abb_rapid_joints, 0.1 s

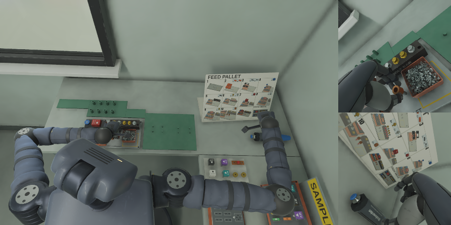R joints 76 107 -84 90 70 -41 -8, 377 -749 157, -6 -48 -88, 99 -12 0, 44, tips 15 6 124, 15 87 125, 6 44 74, -10 40 66, -21 39 59. L joints 71 28 -92 124 33 -89 89, 444 26 54, 0 0 -100, -99 12 0, 12, tips 16 -33 124, 24 -60 125, 6 -61 126, -10 -43 56, -22 -42 51. Torso joints 680. Camera -82 -153 1062, 54 -10 -84, -11 -99 5
T_ROB_R: MoveAbsJ [75.6,107.2,-84.2,90.2,69.9,-41.2,-7.7], vmax, fine, tool0;
T_ROB_R: g_MoveTo 43.9;
T_ROB_R: Set_thumb [15.1,6.3,124.3];
T_ROB_R: Set_index [15.3,86.7,125.4];
T_ROB_R: Set_middle [6.5,43.6,74.4];
T_ROB_R: Set_ring [-9.9,40.3,65.8];
T_ROB_R: Set_little [-20.9,39.2,59.4];
T_ROB_L: MoveAbsJ [71.0,28.3,-92.3,123.5,32.8,-89.1,89.0], vmax, fine, tool0;
T_ROB_L: g_MoveTo 12.2;
T_ROB_L: Set_thumb [15.5,-33.2,124.4];
T_ROB_L: Set_index [23.7,-59.6,125.2];
T_ROB_L: Set_middle [6.1,-61.2,125.7];
T_ROB_L: Set_ring [-10.2,-43.1,56.0];
T_ROB_L: Set_little [-22.1,-41.9,50.9];
Set_torso [680.4];

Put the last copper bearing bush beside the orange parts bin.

T_ROB_R: g_MoveTo 44.1;
T_ROB_R: Set_thumb [15.1,6.2,124.3];
T_ROB_R: Set_index [15.3,86.9,125.4];
T_ROB_R: Set_middle [5.7,43.8,73.5];
T_ROB_R: Set_ring [-9.9,40.2,65.6];
T_ROB_R: Set_little [-21.3,39.2,58.7];
T_ROB_L: MoveAbsJ [70.8,27.8,-92.5,123.0,32.8,-89.4,88.9], vmax, fine, tool0;
T_ROB_L: g_MoveTo 0.0;
T_ROB_L: Set_thumb [16.5,-43.7,121.3];
T_ROB_L: Set_index [22.6,-53.9,123.4];
T_ROB_L: Set_middle [6.0,-55.1,123.4];
T_ROB_L: Set_ring [-10.5,-42.9,55.9];
T_ROB_L: Set_little [-21.5,-41.0,51.6];
